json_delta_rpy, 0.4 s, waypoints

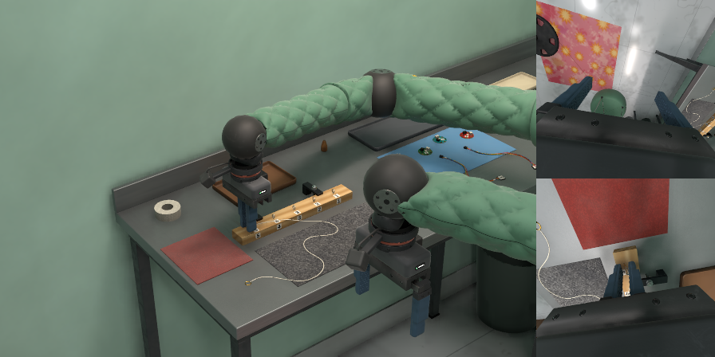R 742 -626 38, -1 0 -100, 3 -100 0, 12. L 864 -65 248, 0 0 -100, 0 -100 0, 110. Camera 1586 681 1105, -48 -70 -52, -82 58 -2

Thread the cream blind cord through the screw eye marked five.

{"right": {"position": {"x": 0.0, "y": 0.4, "z": -6.0}}, "left": {"position": {"x": -0.1, "y": 0.9, "z": -0.3}, "rotation": {"roll": -0.1, "pitch": 0.0, "yaw": 0.0}}}
